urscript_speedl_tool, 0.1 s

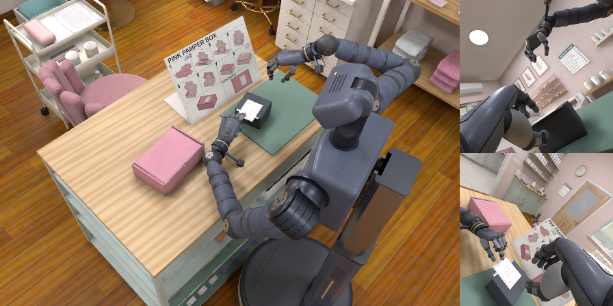R 214 1121 1166, -25 97 3, -96 -26 12, 31, tips 15 24 124, 21 70 126, 4 70 125, -12 71 122, -27 73 109. L 91 1305 1109, 42 44 80, -20 90 -39, 23, tips 15 -18 124, 15 -69 126, 6 -43 74, -10 -40 66, -22 -39 60. Base. Camera 2233, 2 81 59, 100 -3 0

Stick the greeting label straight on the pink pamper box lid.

speedl(in_tool([0.000, 0.000, 0.000, 0.00, 0.00, 0.00]), a=5) # right
rq_move(172) # right
set_thumb([0.000, 0.000, 0.000]) # right
set_index([0.000, 0.000, 0.000]) # right
set_middle([0.000, 0.000, 0.000]) # right
set_ring([0.000, 0.000, 0.000]) # right
set_little([0.000, 0.000, 0.000]) # right
speedl(in_tool([0.000, -0.007, 0.024, 0.00, 0.00, 0.00]), a=5) # left
rq_move(220) # left
set_thumb([-0.001, -0.037, 0.000]) # left
set_index([0.000, 0.017, 0.001]) # left
set_middle([0.000, 0.000, 0.000]) # left
set_ring([0.000, 0.000, 0.000]) # left
set_little([0.000, 0.000, 0.000]) # left
set_base([0.000, 0.000, 0.00])
